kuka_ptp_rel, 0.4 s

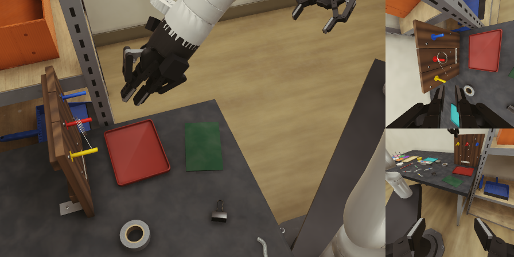R joints -10 4 0 135 -68 64 128, 349 -122 1038, 19 81 -56, 96 -27 -6, 85. L joints 55 9 44 99 34 59 15, 532 366 1119, 42 49 -77, -52 -57 -64, 20. Camera 194 723 1607, 33 -53 -78, -86 -51 -1

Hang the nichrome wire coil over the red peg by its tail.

END
